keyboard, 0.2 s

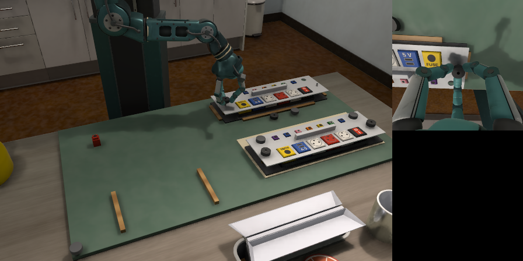R 96 629 999, 0 100 -2, -99 1 11, 21, tips 0 -18 151, 17 10 152, -16 9 151. Base. Camera 1457, 0 61 79, 100 1 0

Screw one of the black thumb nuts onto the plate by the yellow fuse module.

> a1 f3 x14
